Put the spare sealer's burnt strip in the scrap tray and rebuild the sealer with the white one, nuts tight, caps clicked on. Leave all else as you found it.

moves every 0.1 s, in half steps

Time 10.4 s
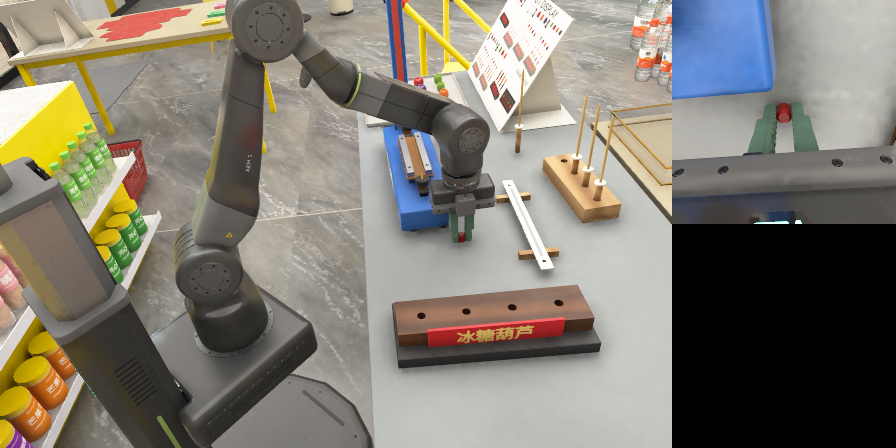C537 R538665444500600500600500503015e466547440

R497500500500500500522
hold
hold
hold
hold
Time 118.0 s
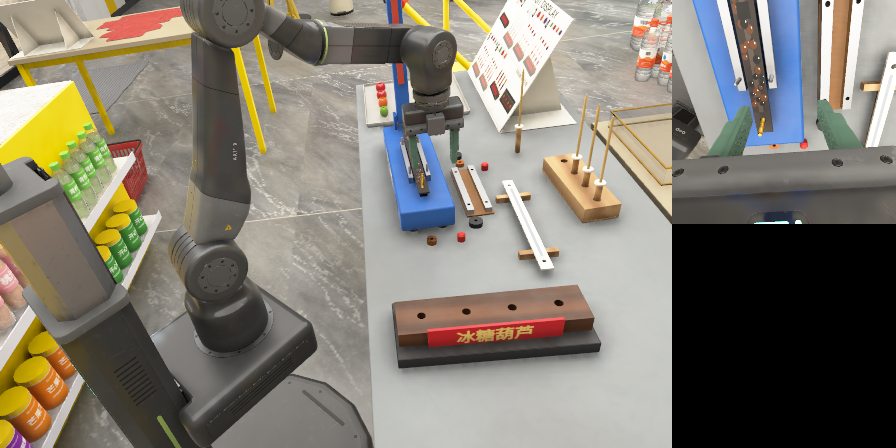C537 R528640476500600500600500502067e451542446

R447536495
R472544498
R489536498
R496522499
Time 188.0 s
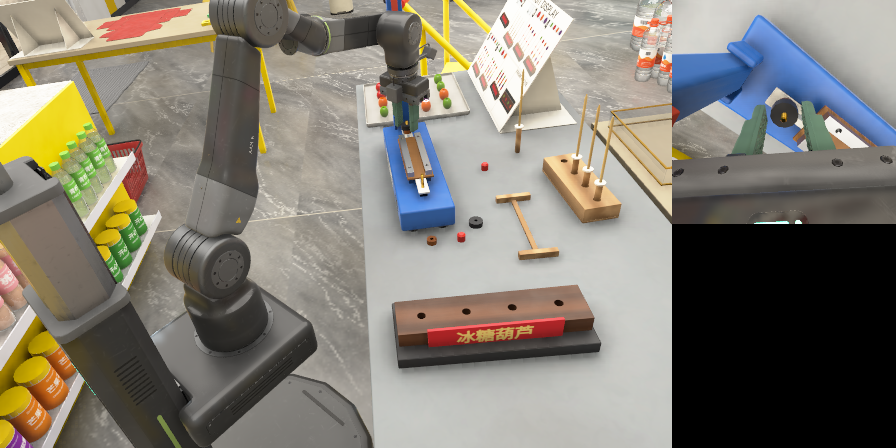C537 R521645530500600507576505435035e455552470

R500498497501400493500
R500498500501400493500
R499500499500400492500
R499500499500400492500
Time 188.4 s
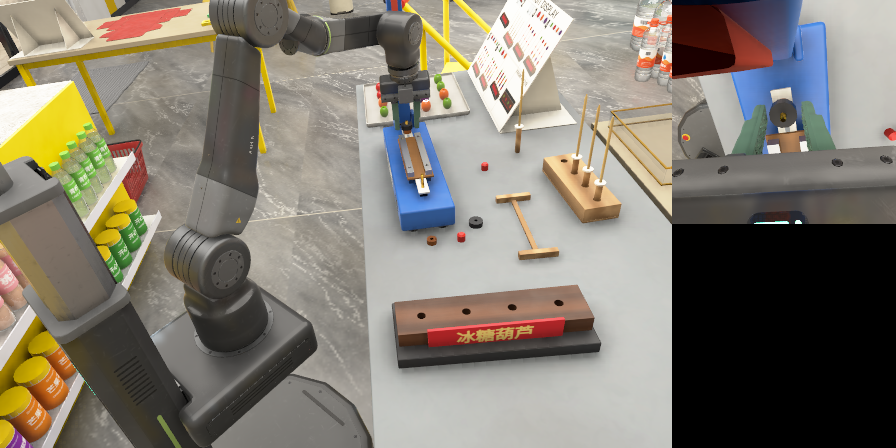C537 R521645530500600507600500505035e455552470

R499498499501400493500
R499498499500400494500
R499498499500400492500
R499498499500400492500
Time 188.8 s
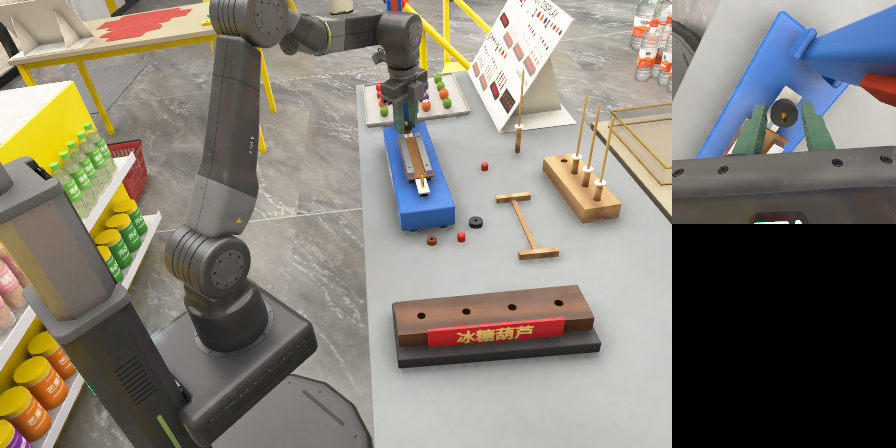C537 R521645530500600507569495572035e455552470

R499498499501400493500
R500498500501400493500
R500498500501400493500
R499498499500408494500
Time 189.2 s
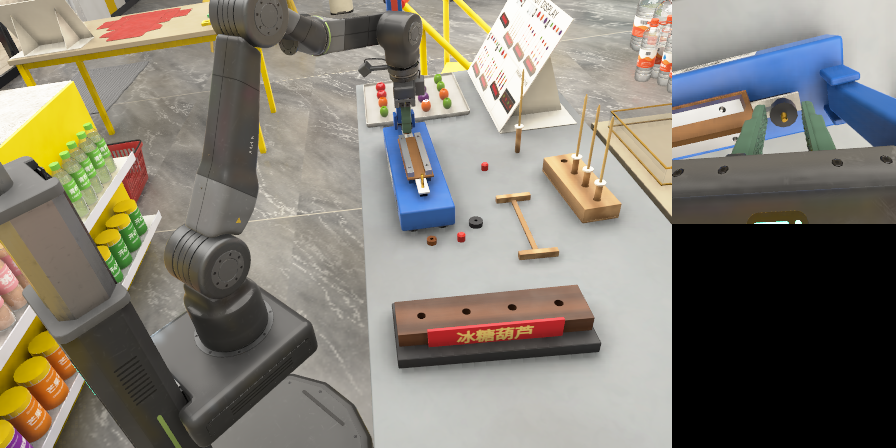C537 R521644530500600507501493600035e455552470

R500500497500420494500
R500500497500442494500
R499498499500474497500
hold
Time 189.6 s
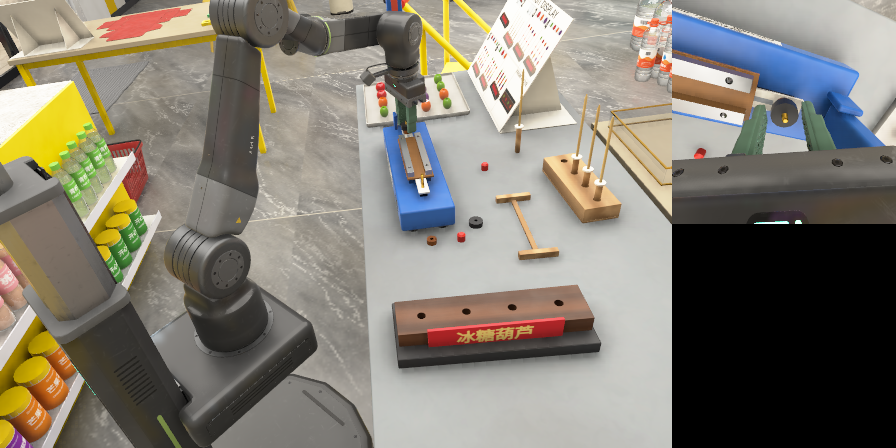C537 R521645530500600507459494591035e455552470

hold
hold
R499498499500500500465
hold
hold
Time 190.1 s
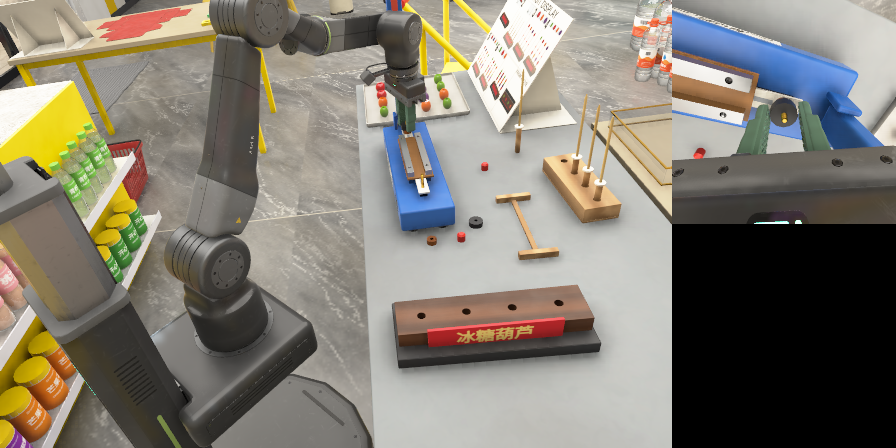C537 R521645530500600507459494591026e455552470

hold
hold
hold
R499500499501516501500
R499500499500544503500
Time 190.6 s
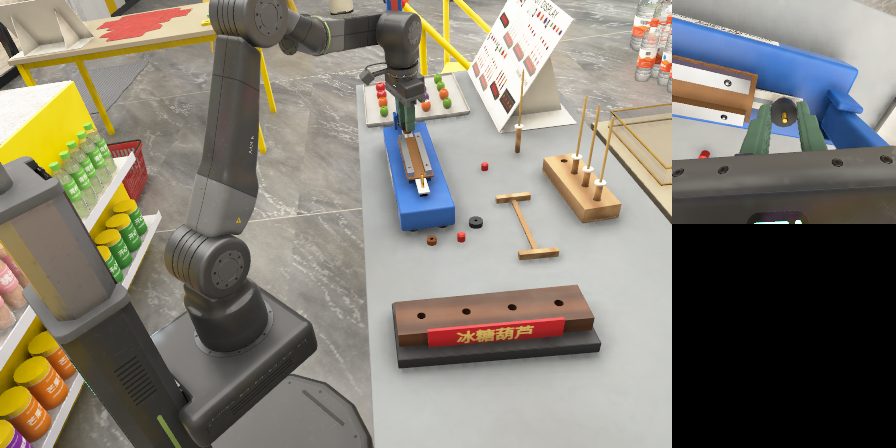C537 R521645530500600506468494595025e455552470

R499500499500570506500
R499500499502588507500
R499500499503596508500
R499500499503600508500
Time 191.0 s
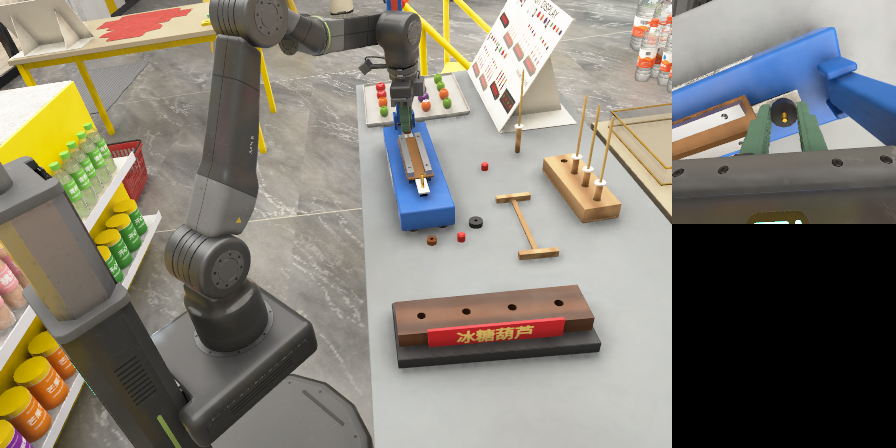C537 R521645530500600506533495594025e455552470

R499500499505600507500
R499500499503600506500
R499500499502600507500
R499500499502600507500
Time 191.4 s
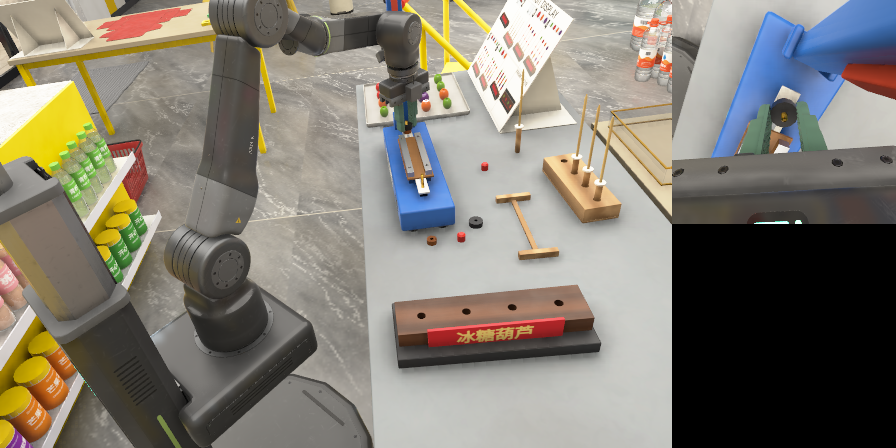C537 R521645530500600507589497546025e455552470

R499500499502600507500
R499500499500600508500
R500498500500600508500
R500498500500600508500
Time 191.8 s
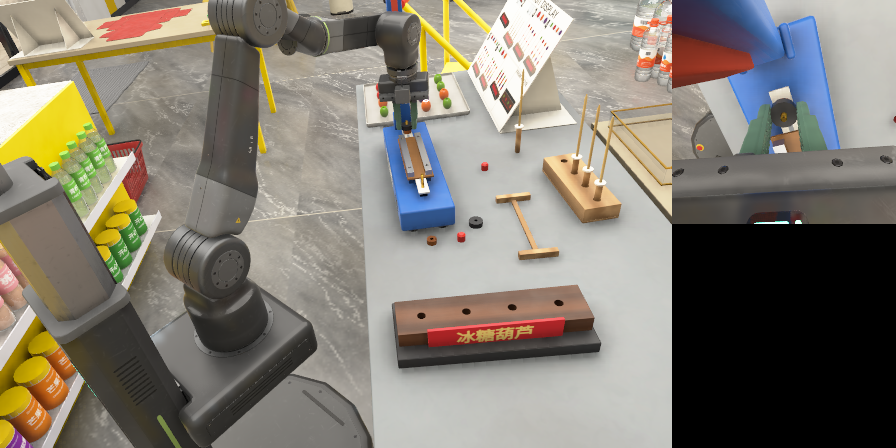C537 R521645530501600507596501473025e455552470

R500498500500600508500
R500498500502600510500
R500498500502602510500
R500498500505602510500
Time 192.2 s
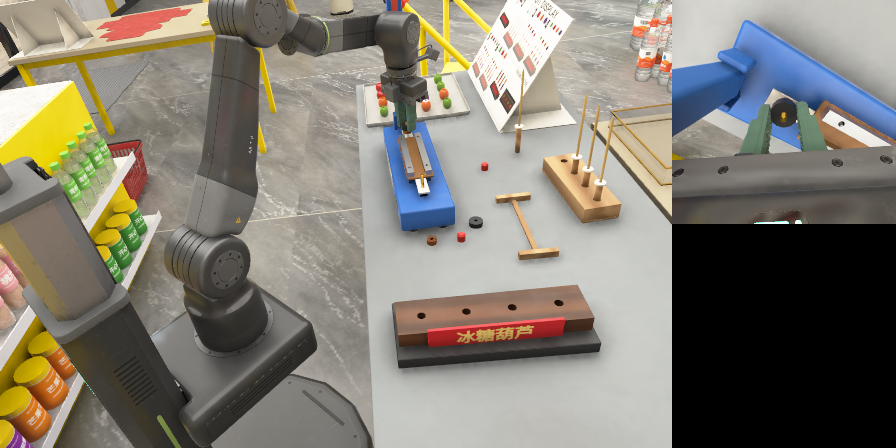C537 R521645530501600505559504419025e455552470

R500498500505600510500
R500498500505600510500
R500498500505594507500
R500498500503582506500
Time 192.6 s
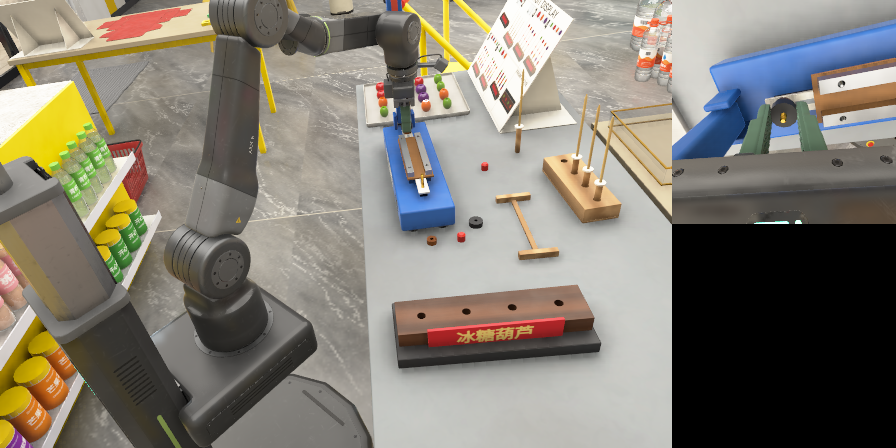C537 R521645530501600505482505402025e455552470

R500498500503558506500
hold
R500498500503506500500
hold
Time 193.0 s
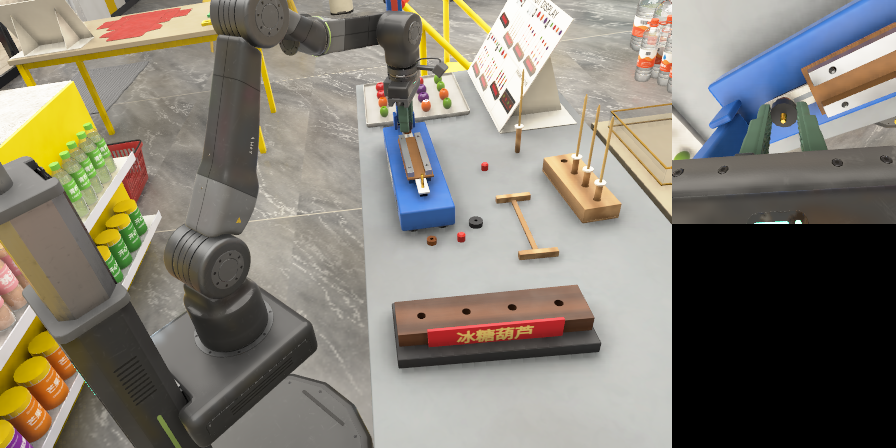C537 R521645530499600505464505407025e455553470

hold
R500498500504500498510
hold
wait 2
R498498496501484499500
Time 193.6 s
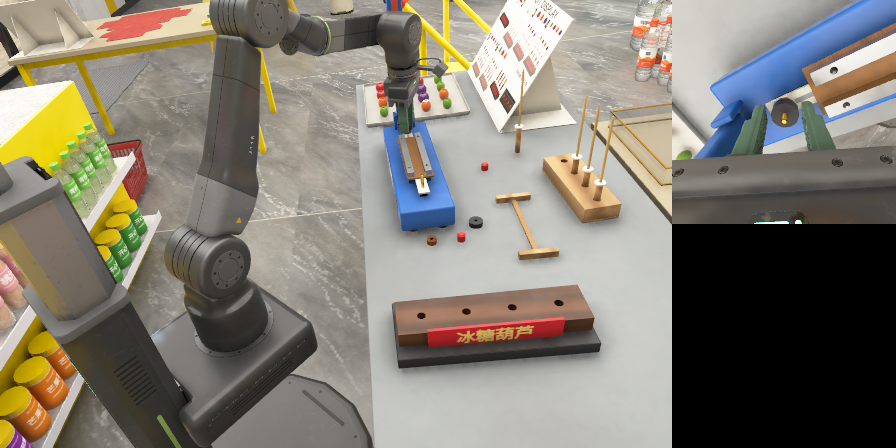C537 R521645530500600507464506407035e455552470

R500500497500456497500
R499500499501430496500
R499498499500412494500
R499498499501402493500
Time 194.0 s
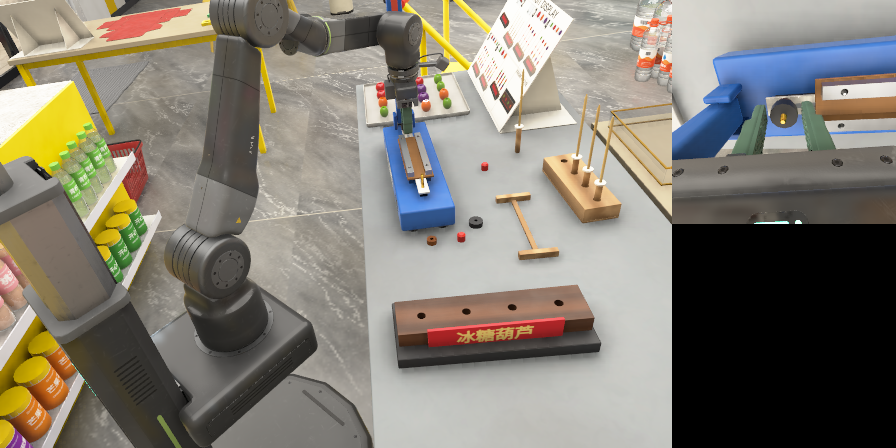C537 R521645530500600507511507401035e455552470

R499500499501400493500
R499498499500400492500
R499498499500400492500
R499498499500400494500
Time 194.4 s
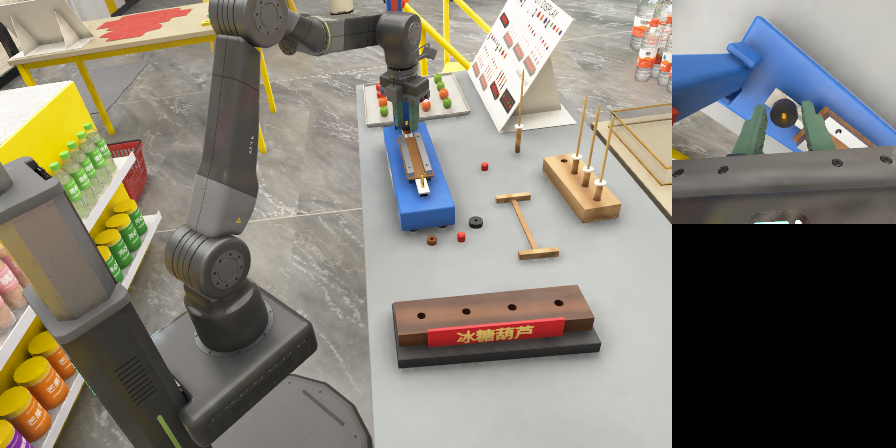C537 R521645530500600507576504435035e455552470

R499498499500400494500
R499498499501400493500
R499498499501400493500
R500500497500400492500
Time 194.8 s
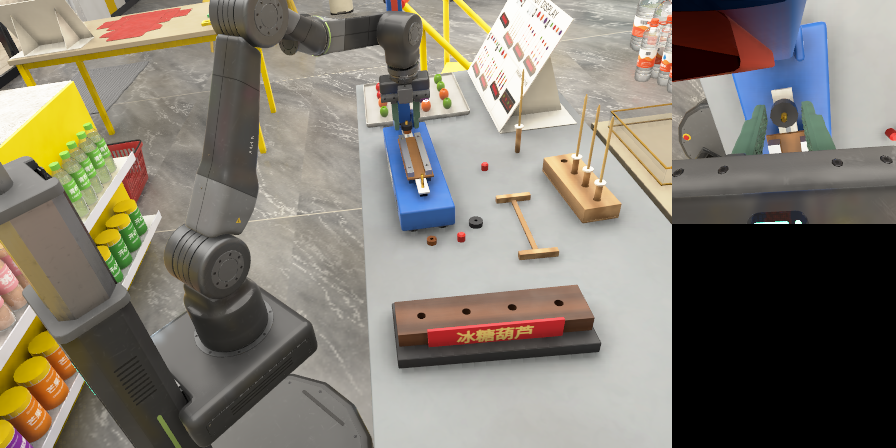C537 R521645530499600507600500505035e455552470

R499500499500400492500
R499498499501400493500
R499498499501400493500
R499498499501400493500
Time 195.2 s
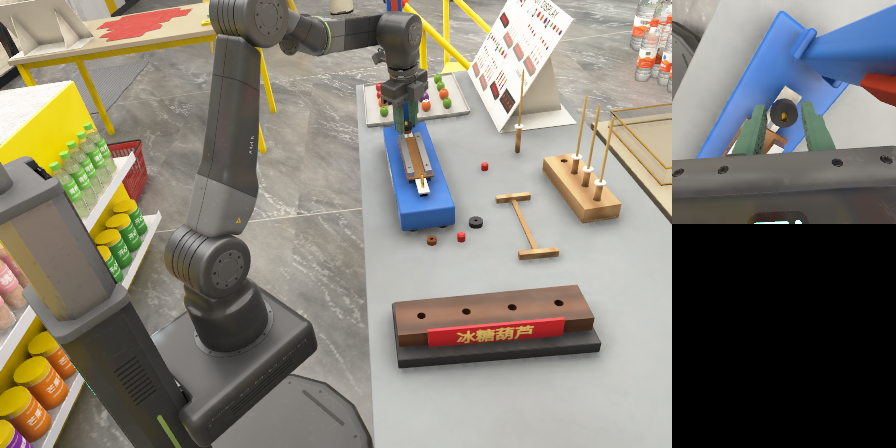C537 R521645530500600507576496565035e455552470

R499498499500400492500
R500498497500400492500
R499498499501400493500
R499500499500408494500
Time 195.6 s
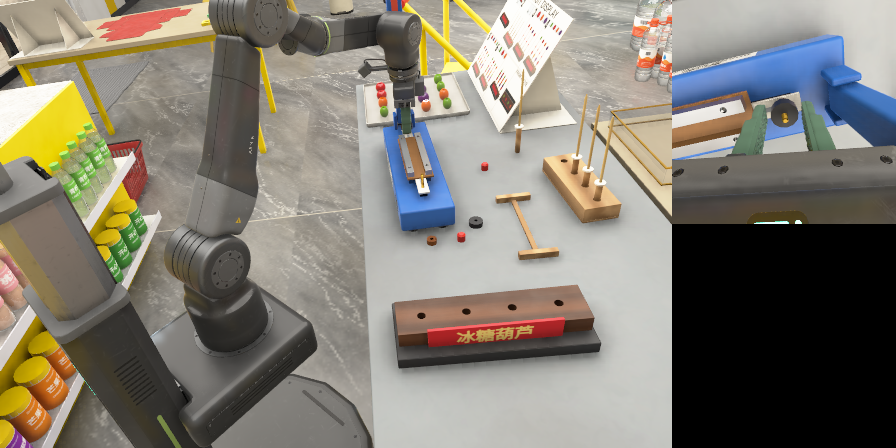C537 R521645530500600507501493600035e455552470

R500500500500420494500
R500498500501442496500
R499498499500472497500
hold
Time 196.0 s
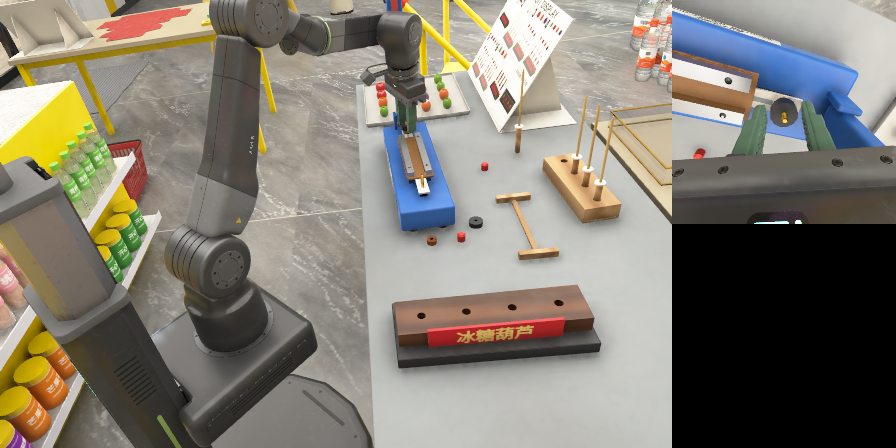C537 R521645530500600507459494591035e455552470

hold
hold
R500498497501502501465
hold
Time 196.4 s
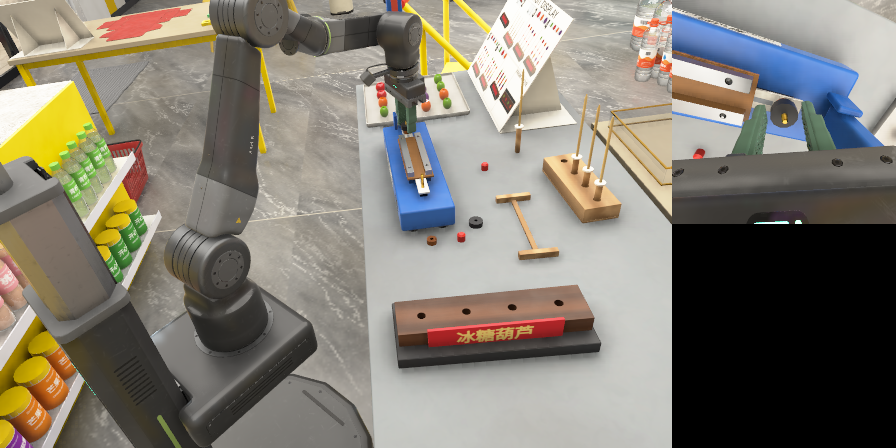C537 R521645530500600507460493591035e455552470

R499498499500500500500
hold
hold
hold
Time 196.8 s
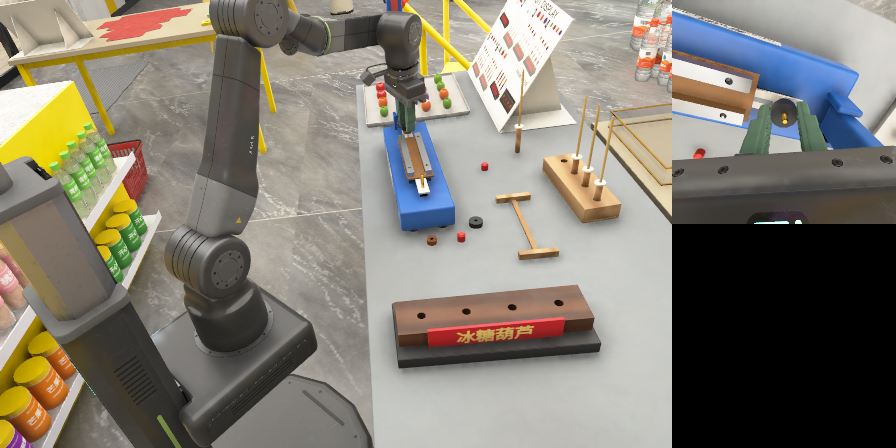C537 R521645530500600507459494591025e455552470

R499498499501516501500
R499498499500544503500
R499498499500570506500
R499498499502588507500
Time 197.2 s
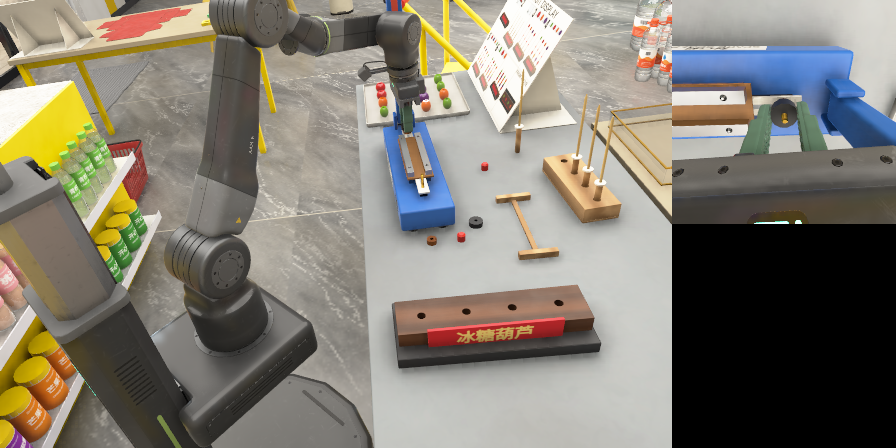C537 R521645530500600506497494600025e455552470

R499498499502596507500
R499498499503600508500
R499498499503600508500
R499498499503600506500
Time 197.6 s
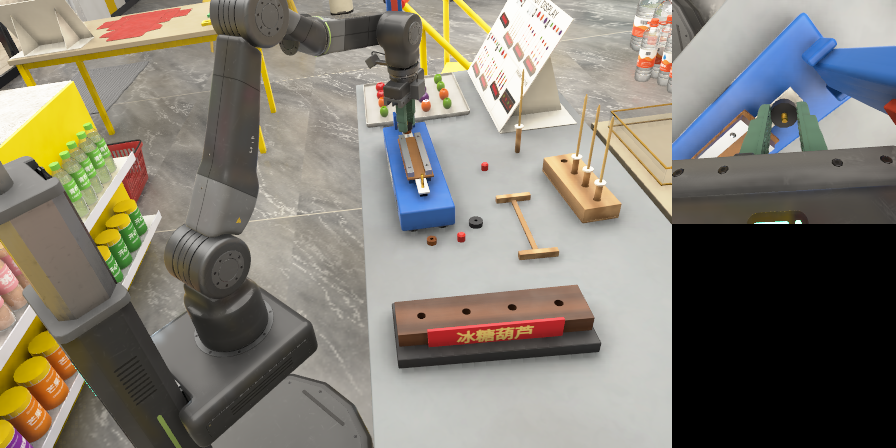C537 R521645530500600506566496575025e455552470

R499498499503600506500
R499498499502600507500
R499498499502600507500
R499498499500600508500
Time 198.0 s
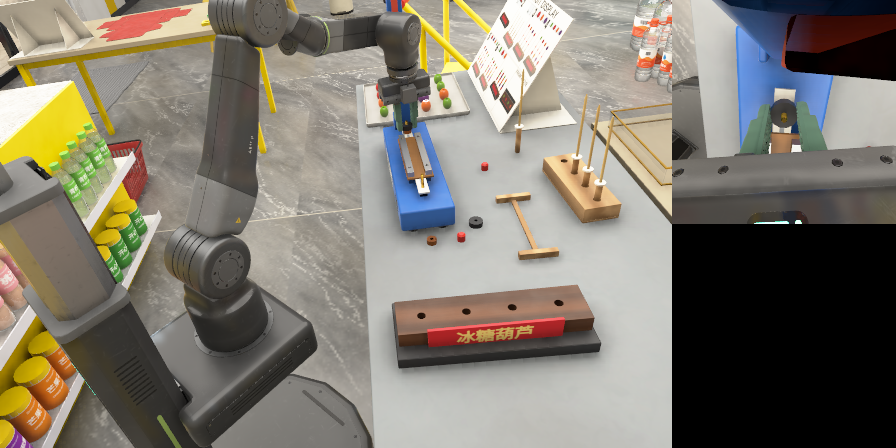C537 R521645530501600507599498510025e455552470

R499498499500600508500
R499498499500600508500
R499498499502600510500
R499500499502602510500
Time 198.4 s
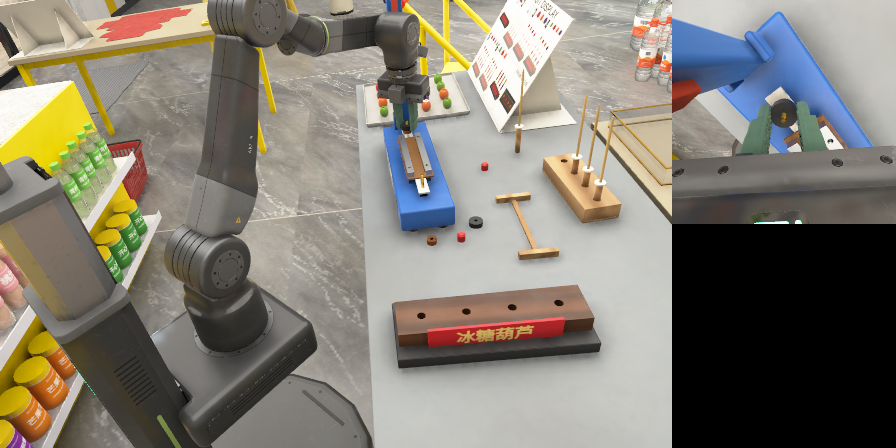C537 R521645530502600507585502447025e454552470

R499500499502602510500
R499500499503600511500
R499500499503600511500
R499500499505600510500
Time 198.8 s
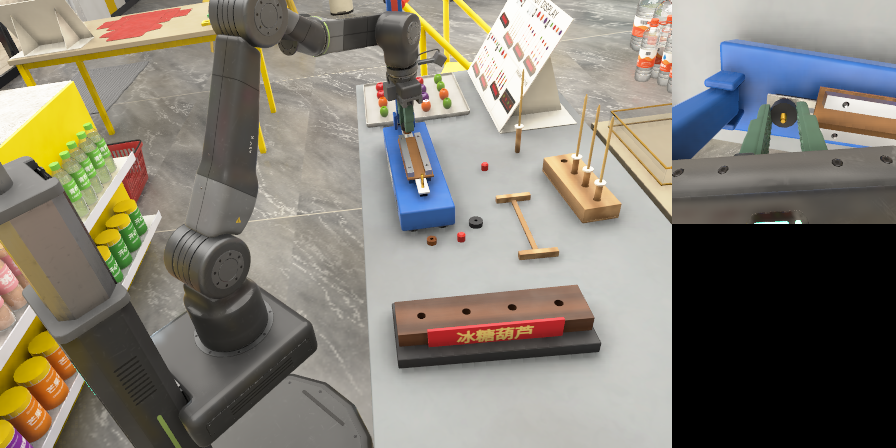C537 R521645530501600505516505401025e455552470

R499500499503594508500
R499500499505582507500
R499498499503558506500
R499498499503526503500
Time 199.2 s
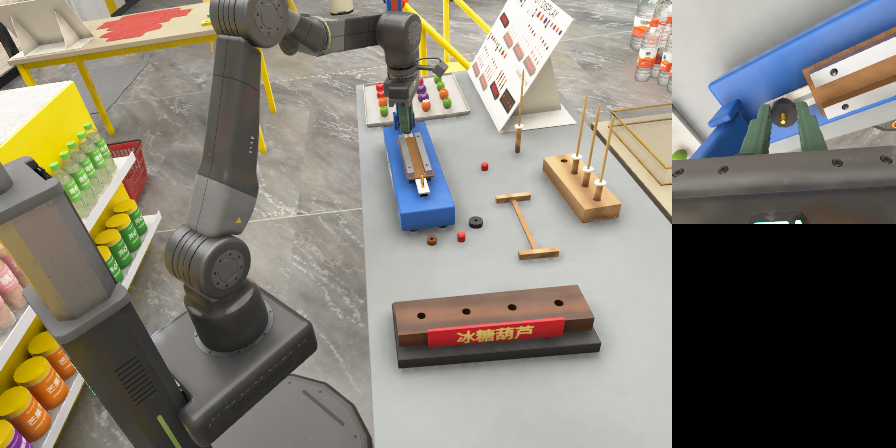C537 R521645530500600506465505407025e455552470

hold
hold
R499498499503500500510
hold
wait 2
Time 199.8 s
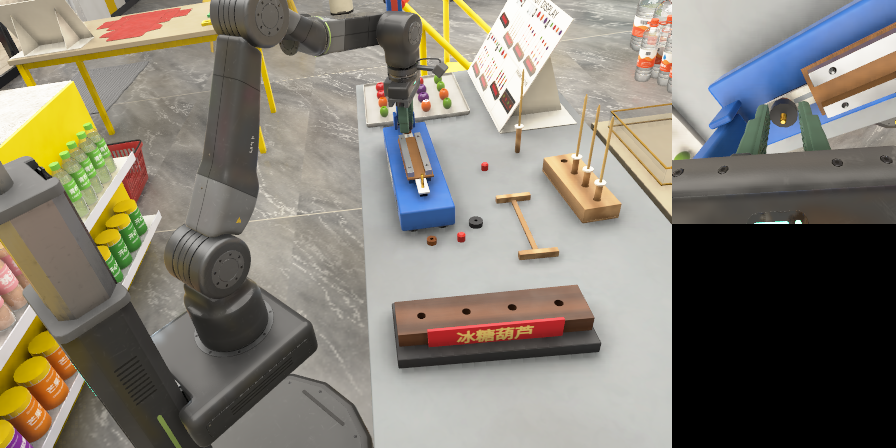C537 R521645530500600506464505407035e455552470

hold
hold
R500500500501494499500
R500500500501470499500
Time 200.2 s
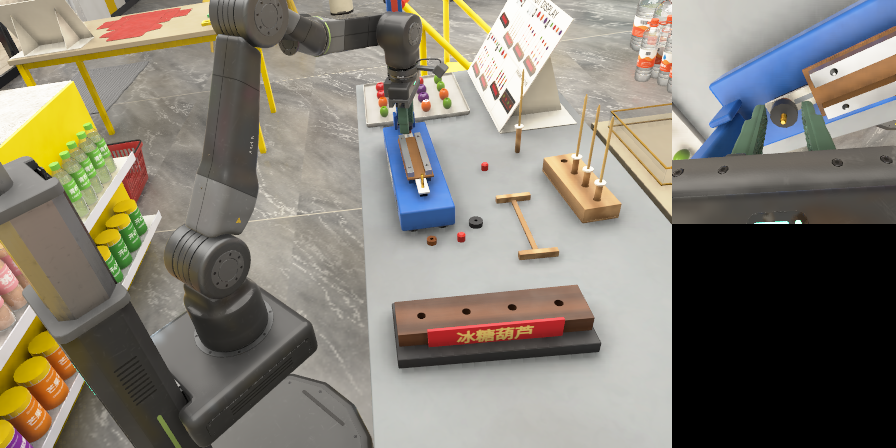C537 R521645530500600507468507405035e455552470

R499498499500444497500
R499498499500422494500
R499498499501408493500
R499498499501402493500
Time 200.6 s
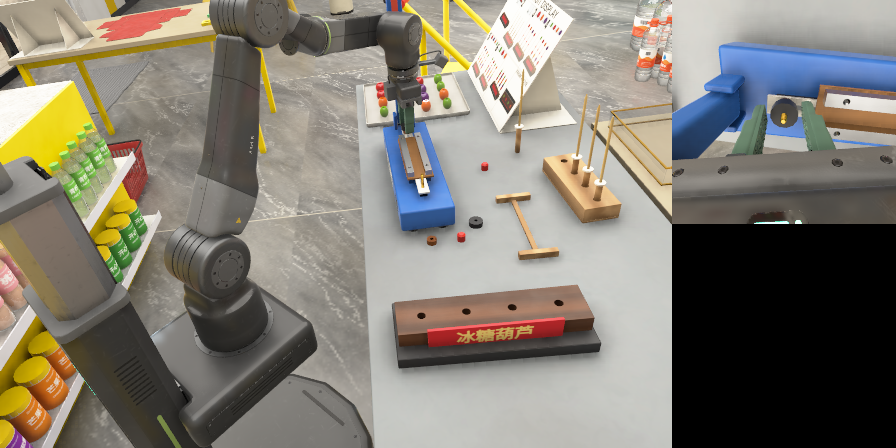C537 R521645530500600507528507404035e455552470

R500498497501400493500
R499500499500400492500
R499500499500402492500
R499498499500402494500
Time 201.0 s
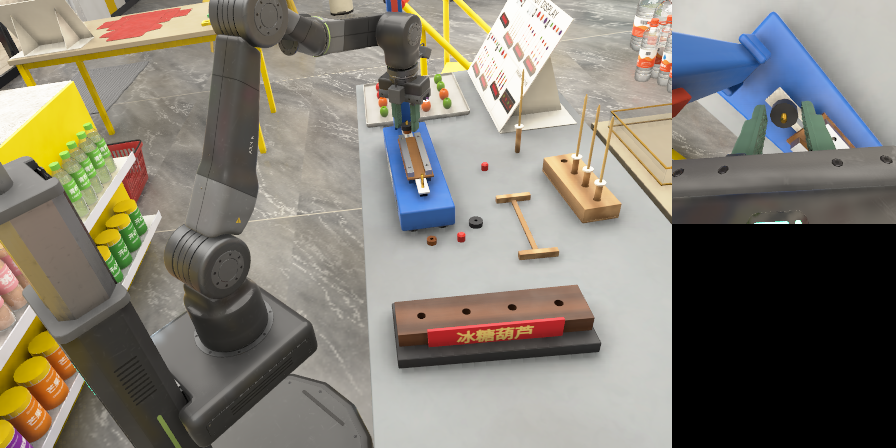C537 R521645530500600507586504449035e455552470

R500498497500400494500
R499498499501400493500
R499498499500402492500
R499498499500402492500
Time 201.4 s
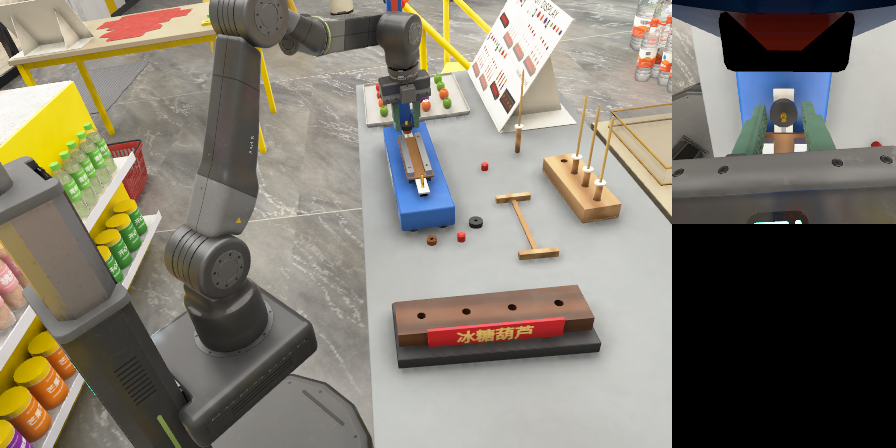C537 R521645530500600507598499521035e455552470

R499500499501400493500
R499498499501400493500
R499498499501404493500
R499498499500414494500
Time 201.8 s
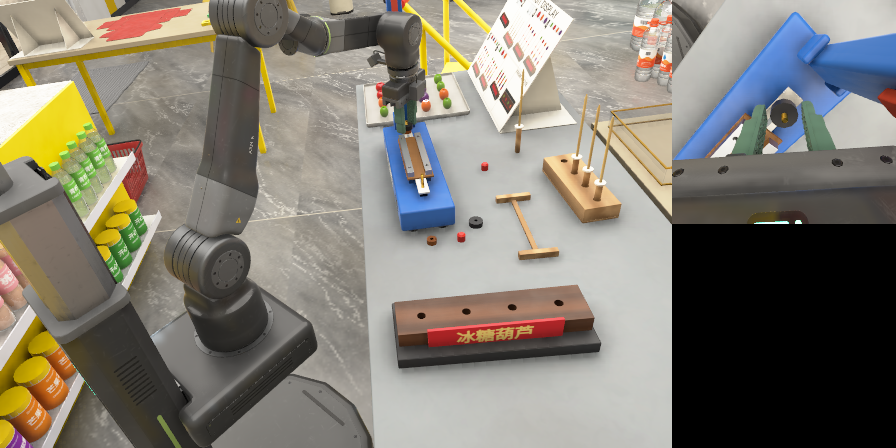C537 R521645530500600507559494581035e455552470

R500498497500428494500
R499498499500458497500
R499498499
hold
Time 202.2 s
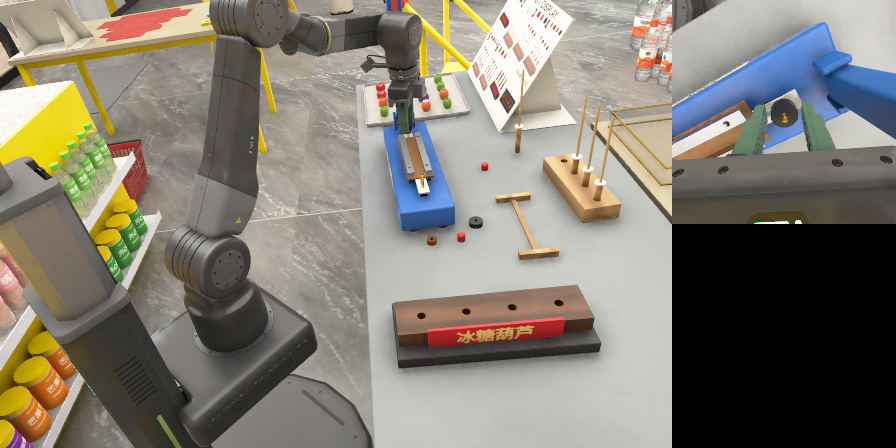C537 R521645530499600507536494593035e455552470

hold
R499498499501500499465
hold
R499498499500500500500
hold
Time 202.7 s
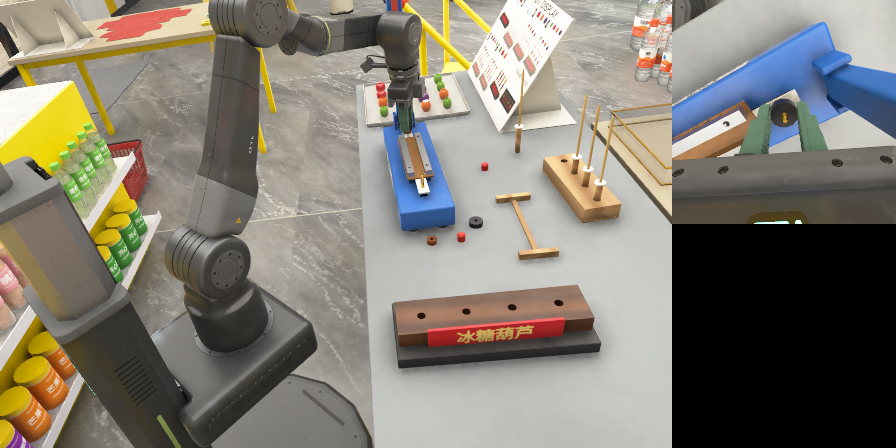C537 R521645530500600507536493593025e455552470

hold
hold
R499500499500516500500
R499500499500546503500
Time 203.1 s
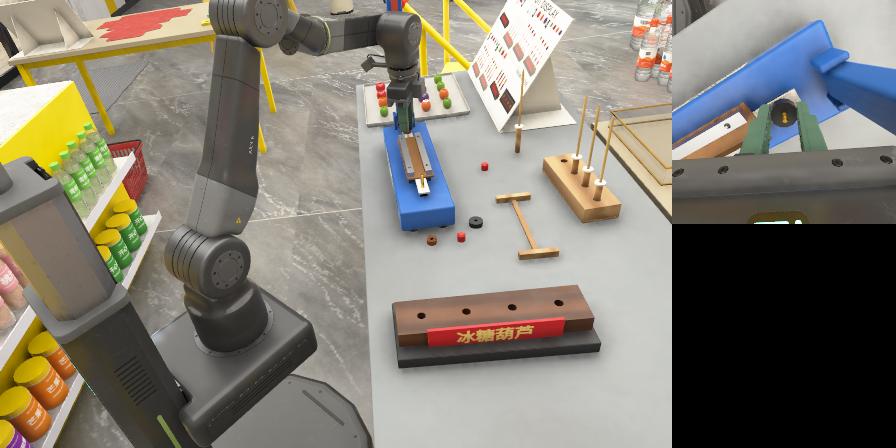C537 R521645530500600507544494589025e455552470

R499500499500572506500
R499500499502590507500
R499500499502600507500
R499500499500604508500
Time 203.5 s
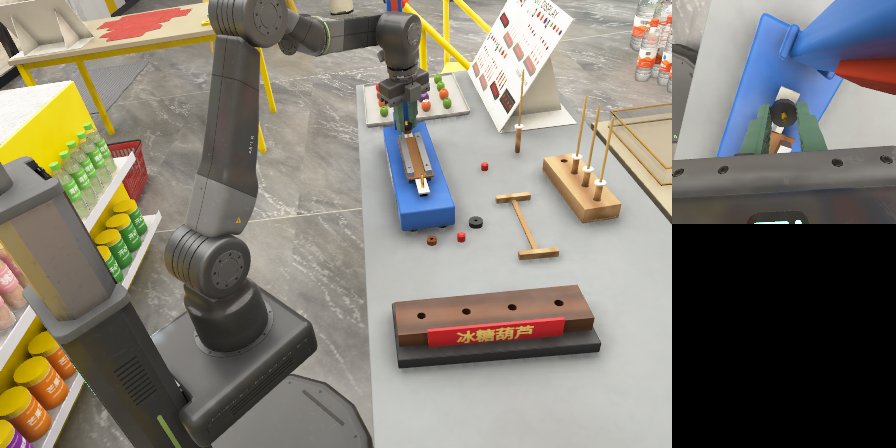C537 R521645530500600507591497541025e455552470

R499500499500604508500
R499500499500604508500
R499500499500604508500
R499500499499604510500
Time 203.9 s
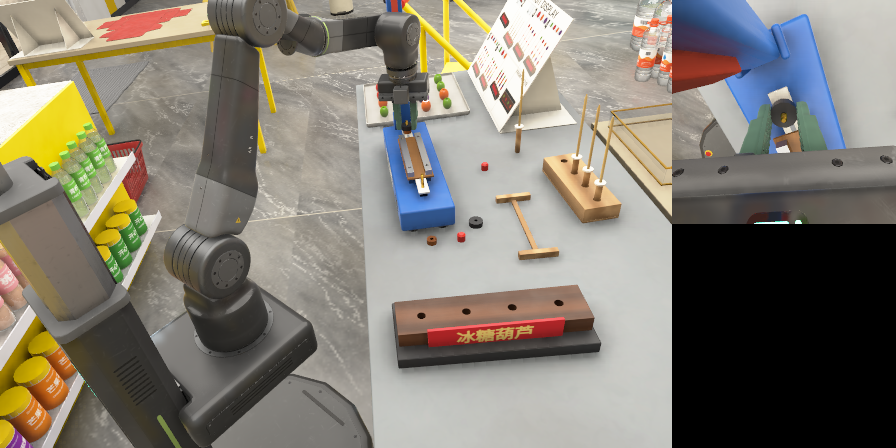C537 R521645530502600507594501465025e455552470

R499498499500598511500
R499498499502588510500
R499498499503576508500
R499498499502566507500
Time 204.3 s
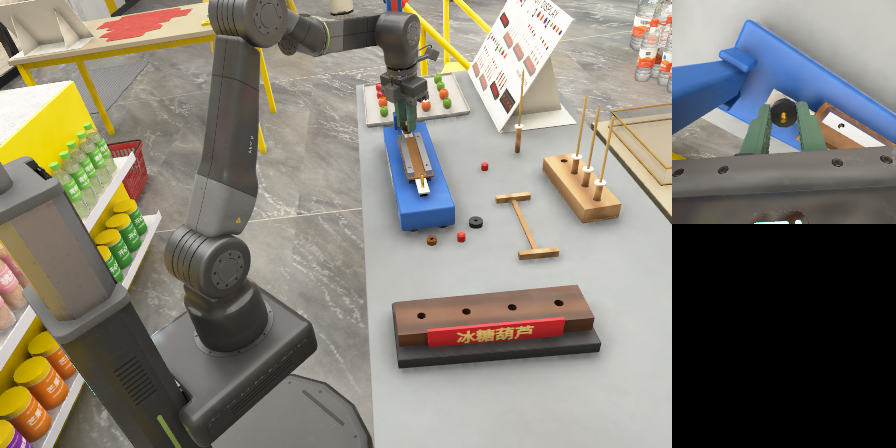C537 R521645530501600506556504417025e455552470

R499498499503556506500
R499500499503548506500
R499500499503534506500
R499500499503518503500
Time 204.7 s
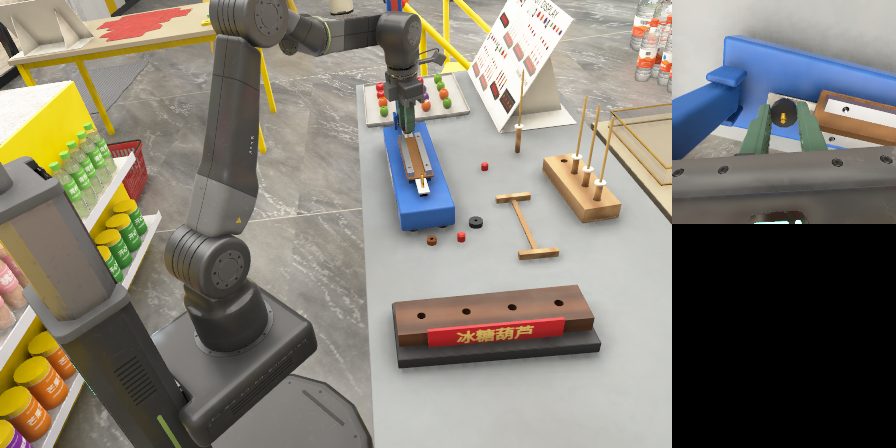C537 R521645530500600506532506405026e455552470

hold
hold
R499500499503518503500
R499500499502532504500
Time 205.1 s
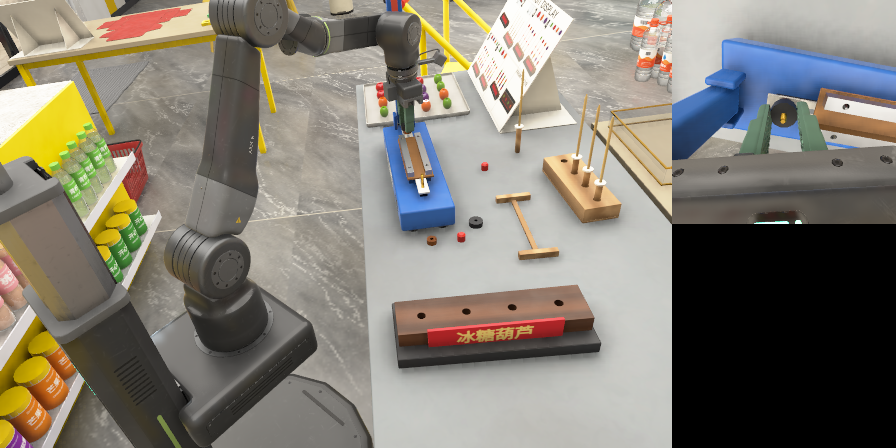C537 R521645530501600506528506404026e455552470

R499500499502538504500
R499500499502536504500
R499498499503524503500
hold
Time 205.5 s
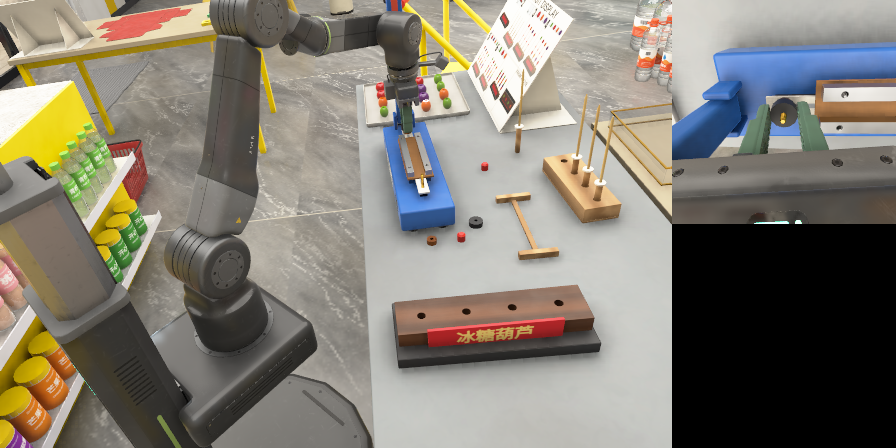C537 R521645530500600506507506400027e455552470

hold
R499498499503504500510
hold
hold
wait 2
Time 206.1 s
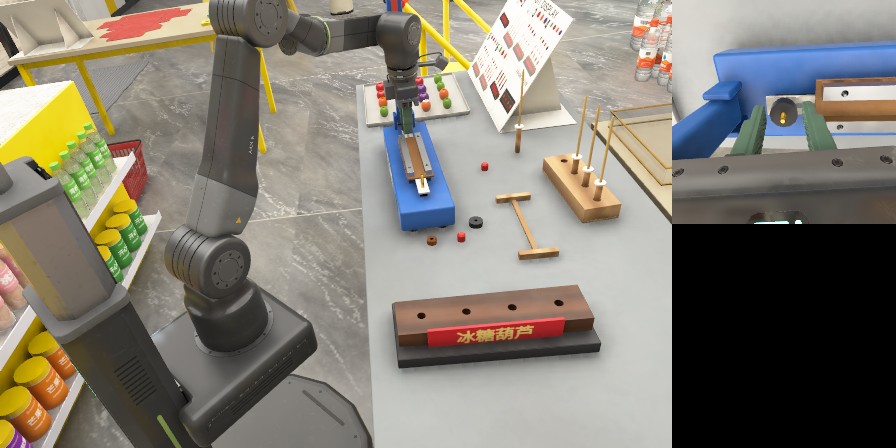C537 R521645530500600507506507400037e455552470

hold
R500498500
R500486500500500500500
R500472497
